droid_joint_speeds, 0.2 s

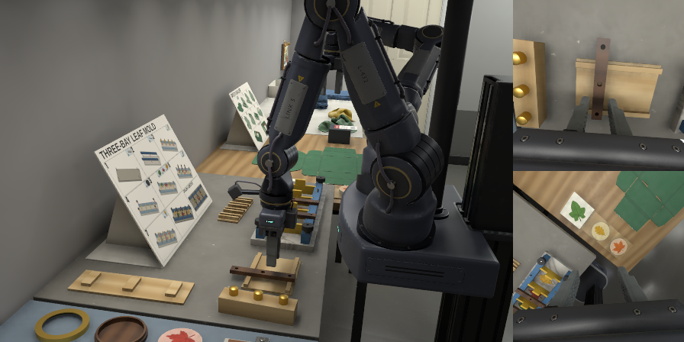R joints -58 -37 -68 87 -55 99 25, 241 -562 312, 0 0 -100, -71 -71 0, 57. L joints -27 33 -30 135 -13 17 11, 311 196 64, 0 0 -100, -4 -100 0, 28. Torso joints 590. Base. Camera 187 1147 570, 16 -94 -31, -98 -18 3

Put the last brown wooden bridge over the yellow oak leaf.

[0.01, 0.00, 0.01, 0.00, 0.00, 0.00, 0.00, 0.48, 0.23, 0.38, 0.13, -0.04, 0.04, -0.37, -0.03, 0.75, 0.000, 0.000, 0.000, 0.00]
